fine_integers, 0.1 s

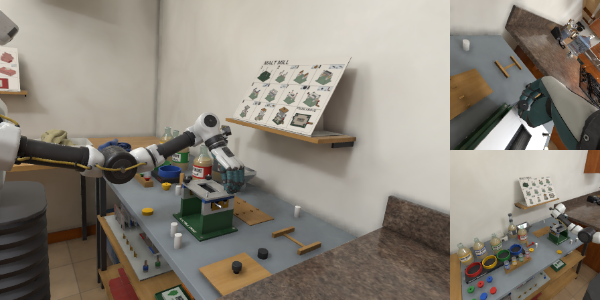R 686 -269 149, 0 0 -100, 36 -93 0, 16, tips 13 32 123, 23 62 125, 4 63 125, -13 59 122, -27 61 109. Base. Camera 150 -970 471, 57 80 -22, 82 -56 8
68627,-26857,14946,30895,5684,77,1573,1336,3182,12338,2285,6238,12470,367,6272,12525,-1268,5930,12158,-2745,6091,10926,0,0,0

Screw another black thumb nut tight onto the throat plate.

68670,-26911,14957,30856,5952,67,286,1227,3075,12340,2398,6282,12472,358,6323,12529,-1267,6033,12157,-2740,6190,10926,0,-2,-4
